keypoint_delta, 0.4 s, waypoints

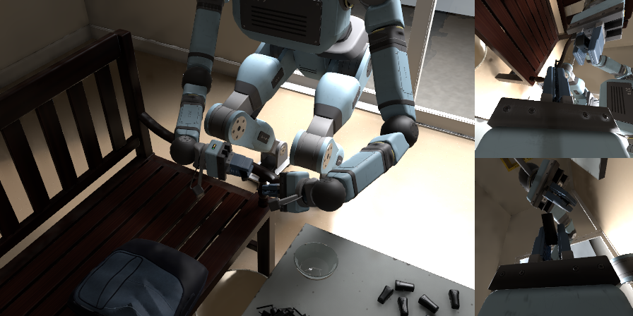R -9 816 975, 93 9 -34, -2 98 19, 15. L 49 854 932, -74 39 55, 1 -81 59, 3. Camera 1131, -3 63 78, 100 4 0

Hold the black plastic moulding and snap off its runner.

R510473506487547479465525449 L510495543476530432493525449
